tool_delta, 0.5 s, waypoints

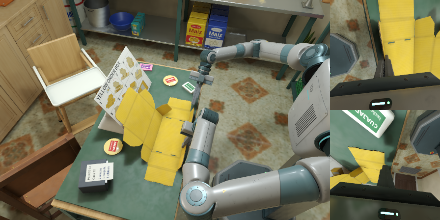R 182 947 795, -26 75 -61, 95 8 -31, 0. L 119 955 526, -26 96 6, -94 -27 23, 3. Base. Camera 1004, 2 79 61, 100 -2 0

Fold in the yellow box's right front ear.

R461501542498498500501 L500500502501500500497 B500500500
